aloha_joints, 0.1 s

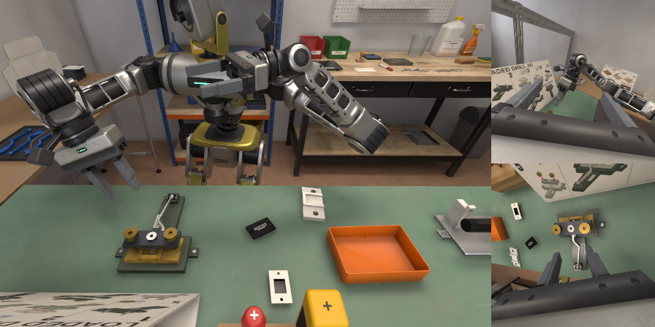R joints 81 24 -56 83 -92 101 40, 499 -60 1041, 3 35 -93, 31 -89 -33, 46. L joints 58 56 -20 140 -101 49 26, 370 83 1231, 56 -83 -7, -83 -56 1, 110. Torso joints 378. Base. Camera 811 259 1384, -78 -15 -60, -19 98 0
[1.004, 0.985, -0.348, 2.449, -1.758, 0.861, 0.459, 1.00, 1.414, 0.414, -0.971, 1.456, -1.609, 1.762, 0.695, 0.42, 0.378, 0.000, 0.000, 0.000]

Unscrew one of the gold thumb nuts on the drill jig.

[1.009, 0.984, -0.348, 2.447, -1.754, 0.863, 0.458, 1.00, 1.487, 0.330, -1.106, 1.331, -1.647, 1.788, 0.732, 0.42, 0.377, 0.000, 0.000, 0.000]
